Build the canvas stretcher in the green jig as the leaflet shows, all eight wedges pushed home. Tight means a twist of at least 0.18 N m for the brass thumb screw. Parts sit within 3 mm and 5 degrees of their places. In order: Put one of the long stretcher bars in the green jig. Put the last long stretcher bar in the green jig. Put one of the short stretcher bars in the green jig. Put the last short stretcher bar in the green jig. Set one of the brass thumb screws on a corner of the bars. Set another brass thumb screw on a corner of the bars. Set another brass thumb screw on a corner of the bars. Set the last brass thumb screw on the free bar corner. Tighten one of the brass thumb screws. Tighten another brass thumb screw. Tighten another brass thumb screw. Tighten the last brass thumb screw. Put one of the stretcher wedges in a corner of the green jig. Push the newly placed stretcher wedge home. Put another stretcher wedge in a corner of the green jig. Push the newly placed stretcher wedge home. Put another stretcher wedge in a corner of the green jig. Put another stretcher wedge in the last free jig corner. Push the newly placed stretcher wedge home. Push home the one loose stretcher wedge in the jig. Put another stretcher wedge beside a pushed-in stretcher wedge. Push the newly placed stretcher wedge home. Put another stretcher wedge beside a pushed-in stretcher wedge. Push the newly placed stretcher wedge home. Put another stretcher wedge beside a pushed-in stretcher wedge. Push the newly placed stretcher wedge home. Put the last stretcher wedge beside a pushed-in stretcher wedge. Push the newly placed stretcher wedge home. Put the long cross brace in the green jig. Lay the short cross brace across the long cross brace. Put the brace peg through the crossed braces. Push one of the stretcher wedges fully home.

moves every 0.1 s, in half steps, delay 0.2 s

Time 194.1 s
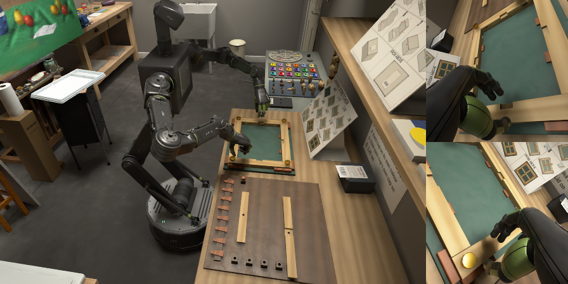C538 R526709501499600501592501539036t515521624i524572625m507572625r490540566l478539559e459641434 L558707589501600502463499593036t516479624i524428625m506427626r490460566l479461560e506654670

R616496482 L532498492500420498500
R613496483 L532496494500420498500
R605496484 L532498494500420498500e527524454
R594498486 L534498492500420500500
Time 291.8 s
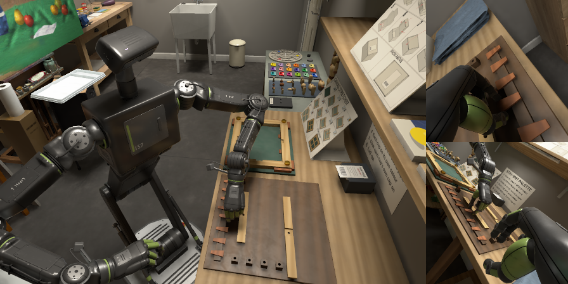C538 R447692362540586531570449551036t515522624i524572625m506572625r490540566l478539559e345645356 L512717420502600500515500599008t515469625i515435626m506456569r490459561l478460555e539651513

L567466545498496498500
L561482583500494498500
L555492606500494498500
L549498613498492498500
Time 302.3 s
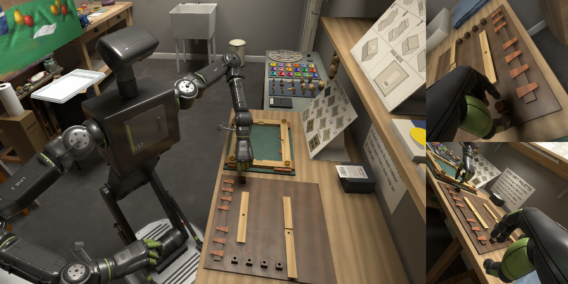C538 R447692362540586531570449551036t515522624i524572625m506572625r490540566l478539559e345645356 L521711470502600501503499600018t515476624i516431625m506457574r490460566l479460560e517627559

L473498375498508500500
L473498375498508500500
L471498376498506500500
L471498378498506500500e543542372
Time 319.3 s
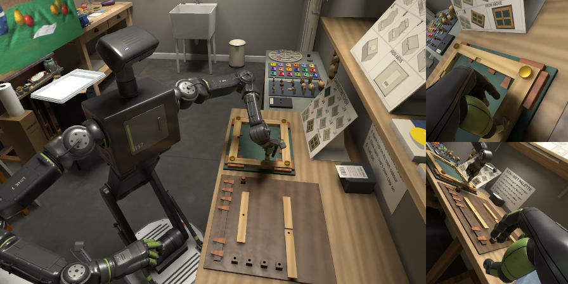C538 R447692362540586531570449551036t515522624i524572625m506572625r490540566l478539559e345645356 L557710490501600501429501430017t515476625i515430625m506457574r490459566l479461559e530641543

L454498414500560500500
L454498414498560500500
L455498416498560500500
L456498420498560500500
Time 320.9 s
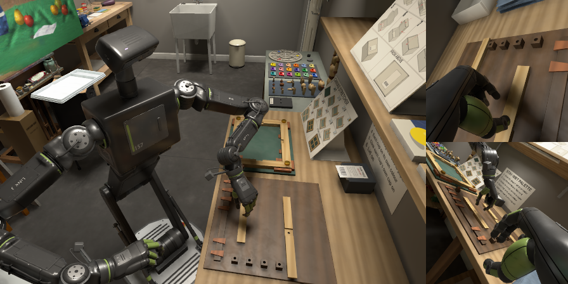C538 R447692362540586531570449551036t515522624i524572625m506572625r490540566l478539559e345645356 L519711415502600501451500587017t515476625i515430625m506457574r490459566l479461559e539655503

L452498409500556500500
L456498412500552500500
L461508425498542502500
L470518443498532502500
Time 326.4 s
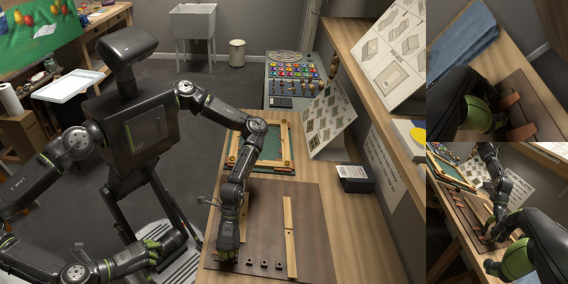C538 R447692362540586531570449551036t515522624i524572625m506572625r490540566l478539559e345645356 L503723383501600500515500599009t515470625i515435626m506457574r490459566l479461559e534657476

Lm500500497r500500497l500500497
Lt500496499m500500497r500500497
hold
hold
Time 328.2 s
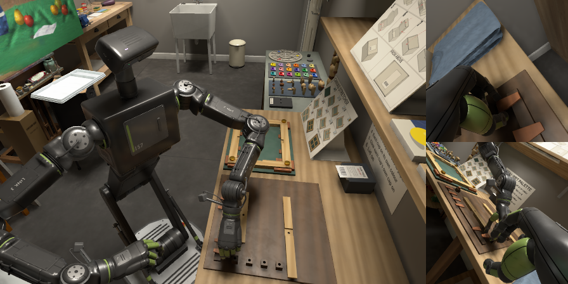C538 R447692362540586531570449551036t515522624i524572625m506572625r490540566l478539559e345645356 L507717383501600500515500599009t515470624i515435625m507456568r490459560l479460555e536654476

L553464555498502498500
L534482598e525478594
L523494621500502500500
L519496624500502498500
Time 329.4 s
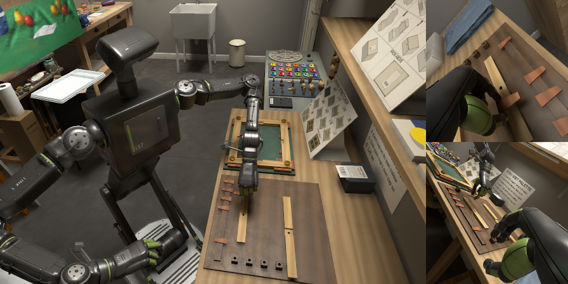C538 R447692362540586531570449551036t515522624i524572625m506572625r490540566l478539559e345645356 L525710447506600499521500598009t515470624i515435625m507456568r490459560l479460555e531637542

L517500623500504498500
L517500623
L517500623500504498500e418462568
L517498623500504498500e416474557
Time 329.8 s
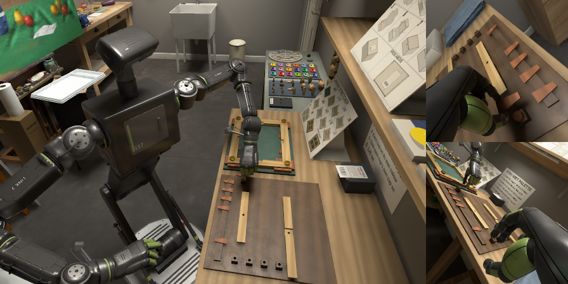C538 R447692362540586531570449551036t515522624i524572625m506572625r490540566l478539559e345645356 L529710474507600499523500597009t515470624i515435625m507456568r490459560l479460555e515627561

L518498620500504498500e417484549
L515500621500504498500
L515498621500504498500
L517498621500504498500
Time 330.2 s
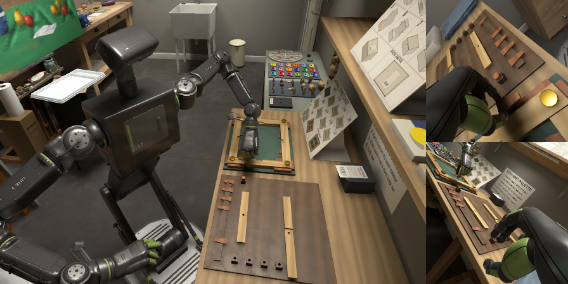C538 R447692362540586531570449551036t515522624i524572625m506572625r490540566l478539559e345645356 L532710501509600498525500597009t515470624i515435625m507456568r490459560l479460555e497623572

L517500621500504498500
L517500621500504498500t501496499
L517500621502504498500
L517500621502504498500
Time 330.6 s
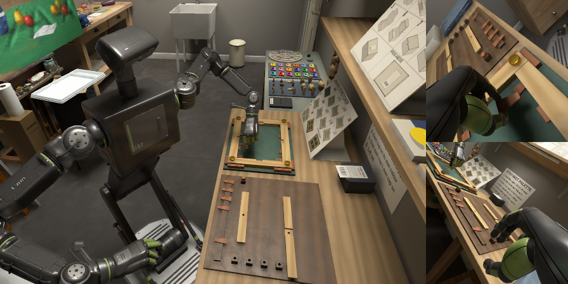C538 R447692362540586531570449551036t515522624i524572625m506572625r490540566l478539559e345645356 L536710528510599497528500596009t515470624i515435625m507456568r490459560l479460555e484623577

L517498621
L517498621500502498500
L516500617
L516502609502502498500
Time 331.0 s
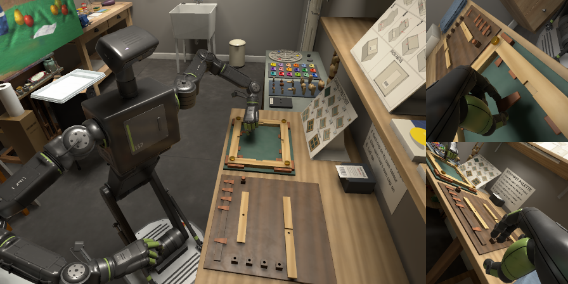C538 R447692362540586531570449551036t515522624i524572625m506572625r490540566l478539559e345645356 L539710554511599496529500596009t516469624i515435625m507456568r490459560l479460555e481626578

L515516591502502498500
L511530569502502498500
L507540538
L504542513e516536493
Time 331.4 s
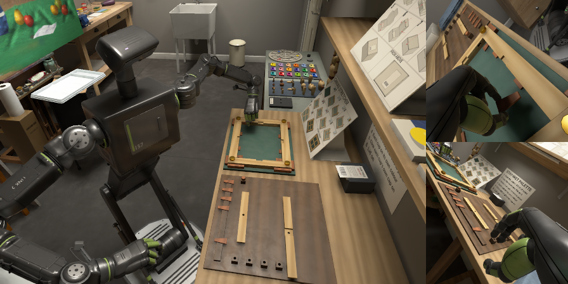C538 R447692362540586531570449551036t515522624i524572625m506572625r490540566l478539559e345645356 L542714575512599496531500595009t516469624i515435625m507456568r490459560l479460555e486632576

L502530500e505534497
L500514500
L498504500
hold
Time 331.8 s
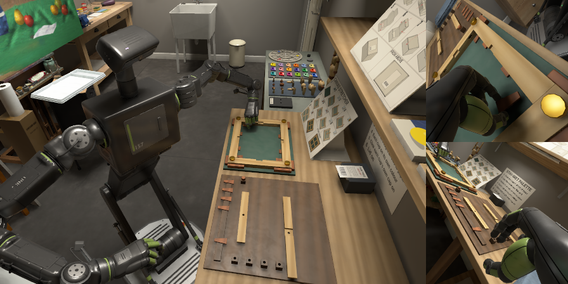C538 R447692362540586531570449551036t515522624i524572625m506572625r490540566l478539559e345645356 L542721577512599496531500595009t516469624i515435625m507456568r490459560l479460555e488639575

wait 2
L500498498
hold
L499498494
hold
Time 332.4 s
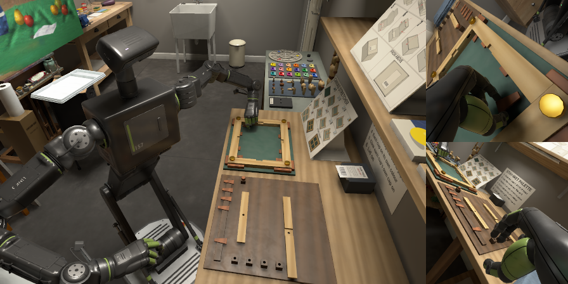C538 R447692362540586531570449551036t515522624i524572625m506572625r490540566l478539559e345645356 L542721577512599497531499595009t516469624i515435625m507456568r490459560l479460555e488639575

hold
L500498498
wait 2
L496502501500502500500
L493506503500504498500
L493506503e488512500
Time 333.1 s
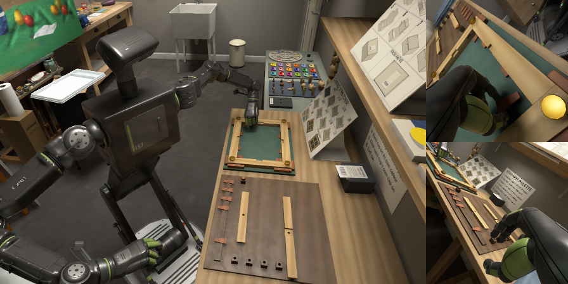C538 R447692362540586531570449551036t515522624i524572625m506572625r490540566l478539559e345645356 L542721576512599497531499595009t516469624i515435625m507456568r490459560l479460555e488639575

L494502501e487516502
hold
hold
hold
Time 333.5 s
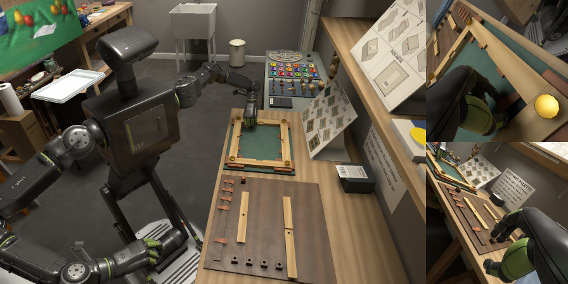C538 R447692362540586531570449551036t515522624i524572625m506572625r490540566l478539559e345645356 L541722577513599496532499595009t516470624i515436625m507456568r490459560l479460555e486641575

L500500498
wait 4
L498500500
L494500499
L492500500
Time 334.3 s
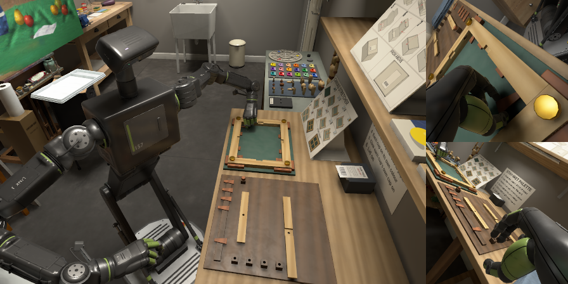C538 R447692362540586531570449551036t515522624i524572625m506572625r490540566l478539559e345645356 L541723577513599496532499595009t516470624i515436625m507456568r490459560l479460555e486641575

L492500500
L490500500
L487500502
L487500502
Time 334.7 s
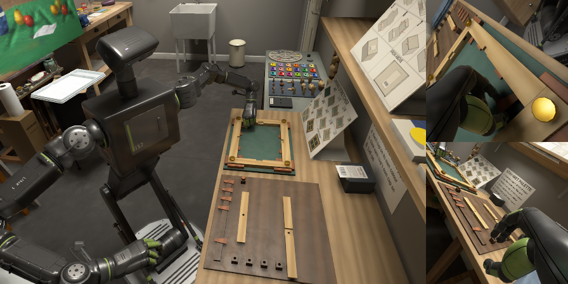C538 R447692362540586531570449551036t515522624i524572625m506572625r490540566l478539559e345645356 L539722577513599496532499595009t515470624i515436625m507456568r490459560l479460555e485641576

L489500502
L494500501500500500500
hold
hold
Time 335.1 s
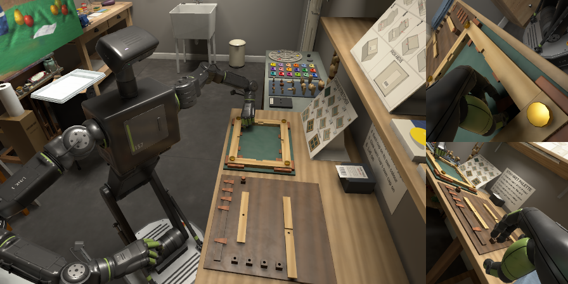C538 R447692362540586531570449551036t515522624i524572625m506572625r490540566l478539559e345645356 L538722577514599496532499595009t515470624i515436625m507456568r490459560l479460555e483640576

Lt500498500i500501500
L496500497t500501500i500501500
L497500495t500502500i500498500
L499500496t500504500i500496500
L503500494
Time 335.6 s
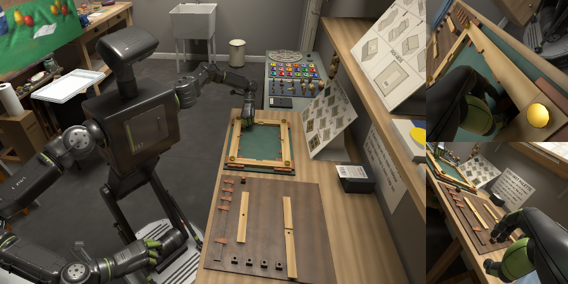C538 R447692362540586531570449551036t515522624i524572625m506572625r490540566l478539559e345645356 L537722577513599496532499595010t515471624i515436625m507456568r490459560l479460555e483640576

L510500492502500502500
L518500483504500513500i500497500
L521502476506500523500i500497500
L514502468505500517500i500499500
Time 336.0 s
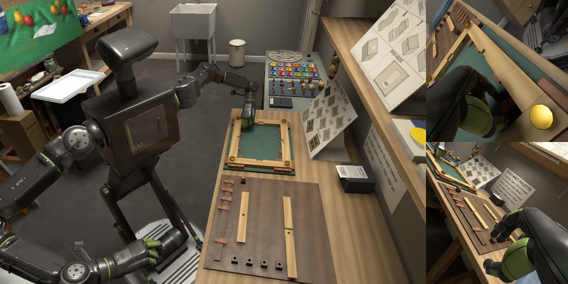C538 R447692362540586531570449551036t515522624i524572625m506572625r490540566l478539559e345645356 L539723575509600497532499595015t516474624i515433625m507456568r490459560l479460555e486640576

L505502466501500506500i500501500
L498502477
Lt497493498
Lt497492498
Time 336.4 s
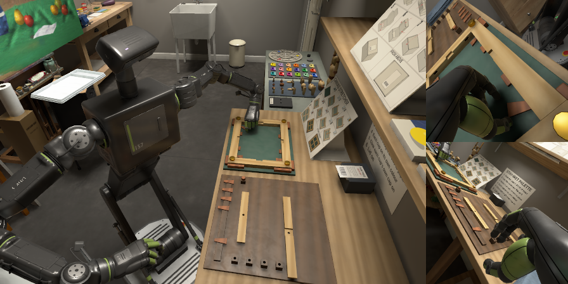C538 R447692362540586531570449551036t515522624i524572625m506572625r490540566l478539559e345645356 L540723570501600500532499595021t517480625i516432625m506456568r490459560l479460555e490639575

Lt498491498
Lt500496500m500501505r500501505l500501504
L500502500t501498500i500500501m500501503r500501503l500501502
L499502504498500500500m500500501r500500501
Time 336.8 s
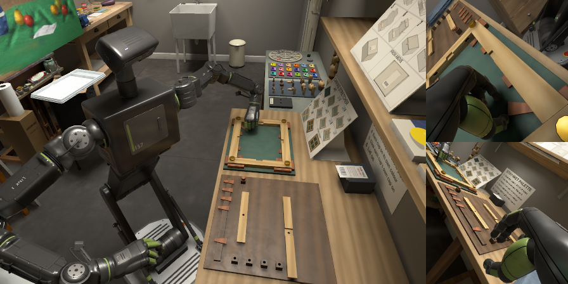C538 R447692362540586531570449551036t515522624i524572625m506572625r490540566l478539559e345645356 L540723570501600499532500595013t514473623i516433624m507456569r490459561l479460556e490639575

L497504506i500501500m500499498r499499498l500499498
L495504505t501501500
L494504509t500505501i499497500m500500502r500501503l500500502
L491502513i499497501l500500502
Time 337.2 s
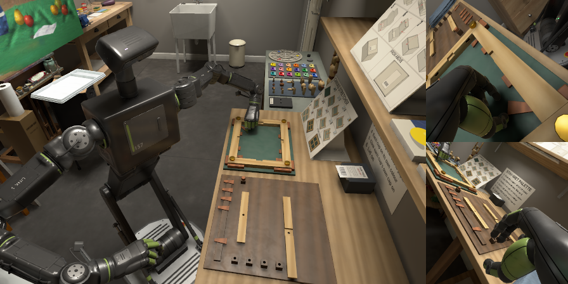C538 R447692362540586531570449551036t515522624i524572625m506572625r490540566l478539559e345645356 L540723570502600498532501595013t515472623i515433625m507456570r490459562l479460556e490640574

L491502517t501506502i500497501
L491502517t501506501m500500502l500500501
L490502510r500500501
L489502506t501505501i500502500m500500502
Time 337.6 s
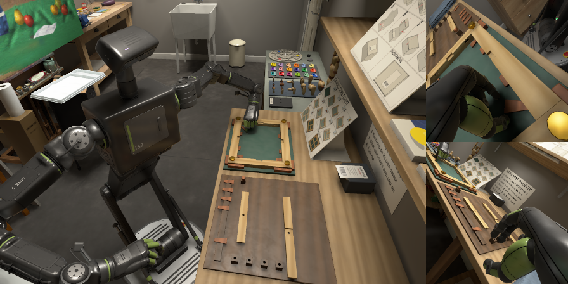C538 R447692362540586531570449551036t515522624i524572625m506572625r490540566l478539559e345645356 L539722572502600498532501595018t514475624i515428626m507456572r490460565l478460558e489640575

hold
Ll501501501
Lt503502500i501502499
Li501502499
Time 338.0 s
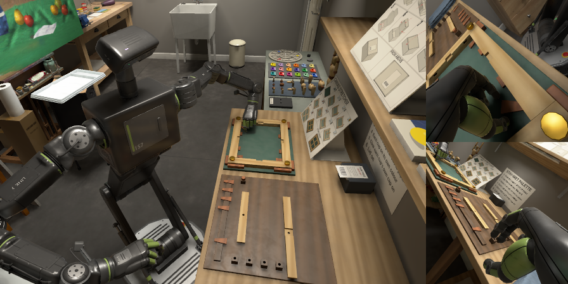C538 R447692362540586531570449551036t515522624i524572625m506572625r490540566l478539559e345645356 L538722573502600498532501595019t513477625i515430625m507456574r490460566l479461560e488640575

Lt504502500
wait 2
L502500500t504501500
L508496500
L513496498
L511500496t499499500
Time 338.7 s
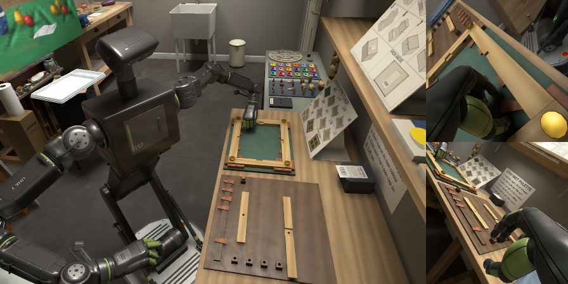C538 R447692362540586531570449551036t515522624i524572625m506572625r490540566l478539559e345645356 L538722573501600499532501595019t517478624i516431625m507456574r490460566l479461560e489640575

L505504497t498498500
L500504498
L496506499t497498500
L492506498t496497500
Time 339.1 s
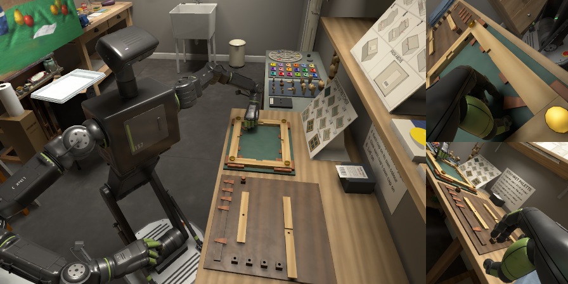C538 R447692362540586531570449551036t515522624i524572625m506572625r490540566l478539559e345645356 L540723573501600499532501595019t517478624i516431625m507456574r490460566l479461560e491640574

L492506500i499499501
L494506499
L494504499t499496500
Lt500495500
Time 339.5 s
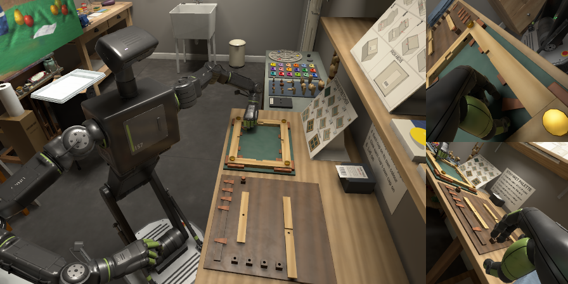C538 R447692362540586531570449551036t515522624i524572625m506572625r490540566l478539559e345645356 L539723573502600499532500595020t514479625i515431625m507456574r490460566l479461560e489640575

L494504499
Lt501494499i500498500
L492504498
L490504500t502493499
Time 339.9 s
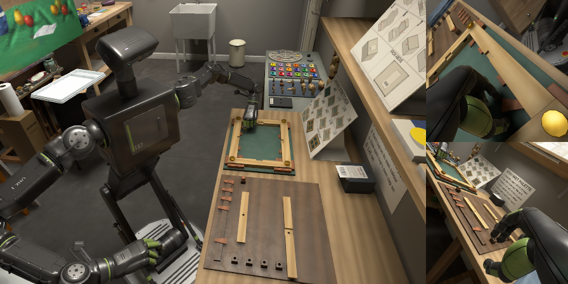C538 R447692362540586531570449551036t515522624i524572625m506572625r490540566l478539559e345645356 L538722573502600499532500595020t513479625i515431626m507456574r490460566l479461560e489640575

Lt503493499
Lt504493499
Lt505494499
hold
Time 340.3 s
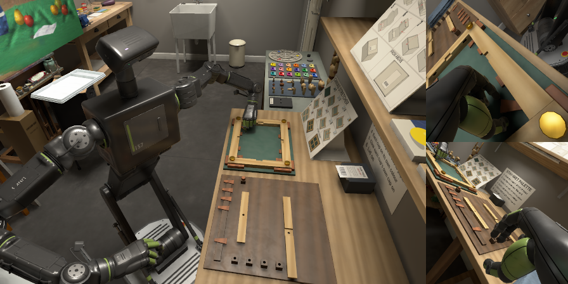C538 R447692362540586531570449551036t515522624i524572625m506572625r490540566l478539559e345645356 L538723573502600499532501595017t513476624i515430625m507456574r490460566l479461560e488640575

Li501498501
Lt502499500
Lt501501500
L500502500t499504501
L504498499
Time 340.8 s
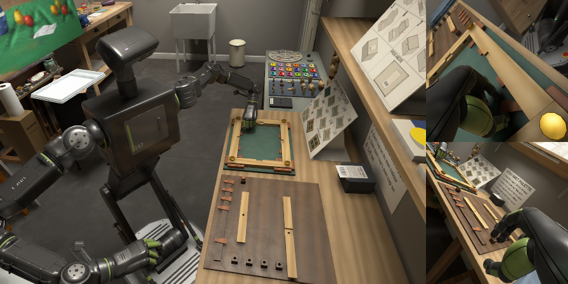C538 R447692362540586531570449551036t515522624i524572625m506572625r490540566l478539559e345645356 L538723573502600498532501595013t517472624i515431625m507456574r490460566l479461560e488640575

L505488497i500497500
L505476495t499502500i500497500
L502464492i500500499
L497458485i499502500
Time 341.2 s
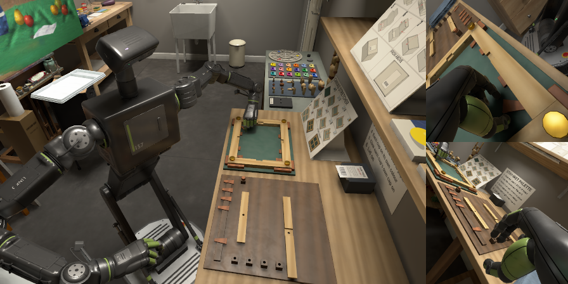C538 R447692362540586531570449551036t515522624i524572625m506572625r490540566l478539559e345645356 L539720573501600498532501595018t516475625i515428626m507456574r490460566l479461560e488639575

L492458466
L487462440i500501500
L484476413500498500500
L480490392e478480506
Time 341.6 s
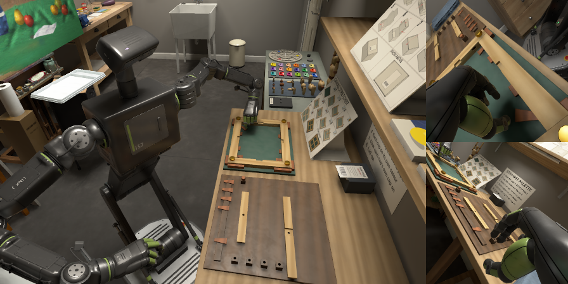C538 R447692362540586531570449551036t515522624i524572625m506572625r490540566l478539559e345645356 L537712566502600499532500595018t515476624i515430626m507456574r490460566l479461560e483634577

L477498379500496500500
L475500375
L475498375498496500500
L475498375498496500500
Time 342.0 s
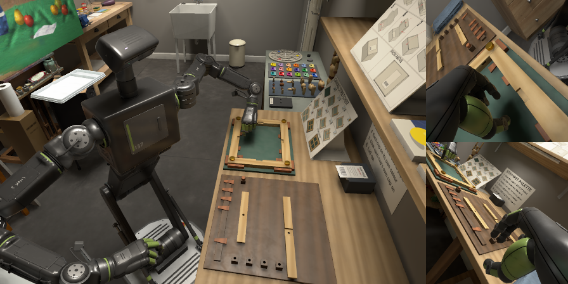C538 R447692362540586531570449551036t515522624i524572625m506572625r490540566l478539559e345645356 L533711541502600500530499595018t515476624i515430625m507456574r490460566l479461560e479630578

L476498373498496500500
L476498373498496500500
L475498375
L475498375500496502500
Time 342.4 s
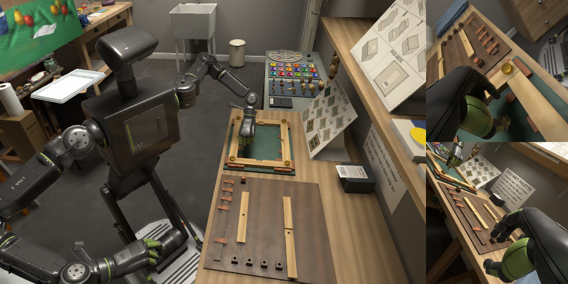C538 R447692362540586531570449551036t515522624i524572625m506572625r490540566l478539559e345645356 L528711514502600500527500596018t515476624i515430625m507456574r490460566l479461560e485628576

L475500375500496502500e581504469
L475500375498496500500
L475498375498494500500
L475498375
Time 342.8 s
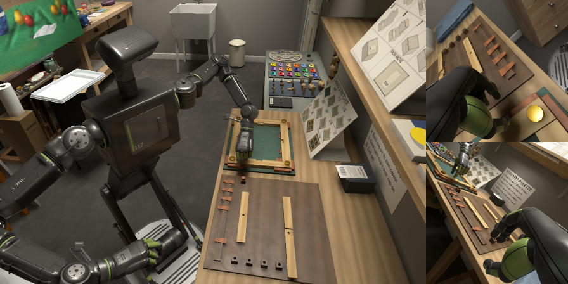C538 R447692362540586531570449551036t515522624i524572625m506572625r490540566l478539559e345645356 L523711487502600500525500597018t515476624i515430625m507456574r490460566l479461560e503629569

L475498375500496500500
L475496375500494500500
L475498377498494500500
L475498377498494500500e578520381
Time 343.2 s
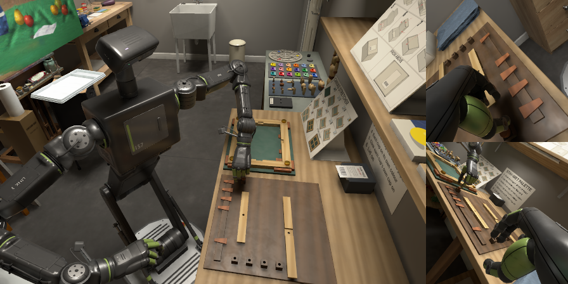C538 R447692362540586531570449551036t515522624i524572625m506572625r490540566l478539559e345645356 L517711459501600500522499598018t515476624i515430625m507456574r490460566l479461560e525633551

L475498377
L477498377500494498500
L475498377
L475498379498496500500
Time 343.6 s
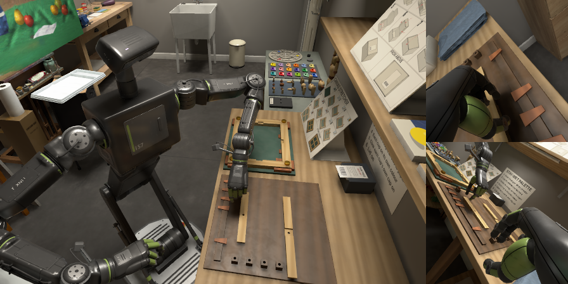C538 R447692362540586531570449551036t515522624i524572625m506572625r490540566l478539559e345645356 L512711432502600500519500598018t515476624i515430625m507456574r490460566l479461560e540638523

L475498385498496500500e511514378
L478498394e500514386
L483506409498498500500e492516405
L485518432
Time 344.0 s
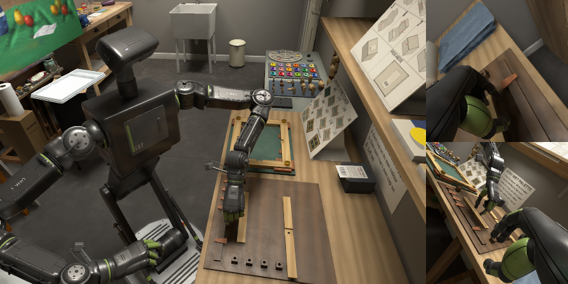C538 R447692362540586531570449551036t515522624i524572625m506572625r490540566l478539559e345645356 L507711406502600500516500599018t515476624i515430625m507456574r490460566l479461560e543642496

L492528460500498500500
L497532483
L500522498
hold
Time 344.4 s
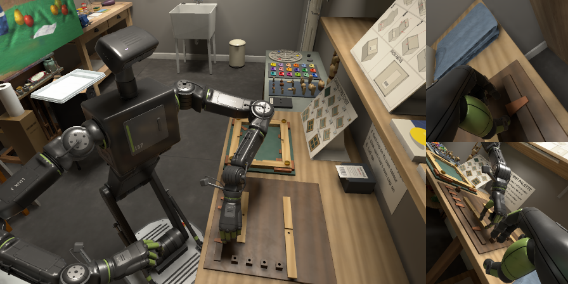C538 R447692362540586531570449551036t515522624i524572625m506572625r490540566l478539559e345645356 L505716395501600500515499599018t515476624i515430625m507456574r490460566l479461560e540646484

hold
hold
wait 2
L501498506
hold
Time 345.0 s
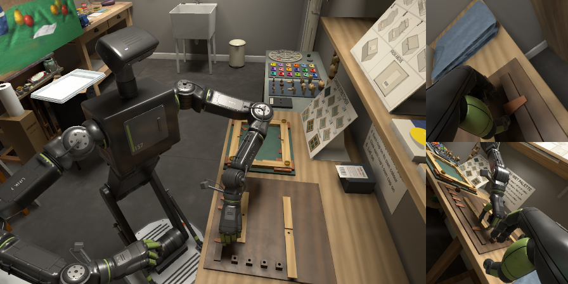C538 R447692362540586531570449551036t515522624i524572625m506572625r490540566l478539559e345645356 L505717395501600500515500599018t515476624i515430625m507456574r490460566l479461560e540647484

hold
hold
L498512502498498500500
L498524502498496500500
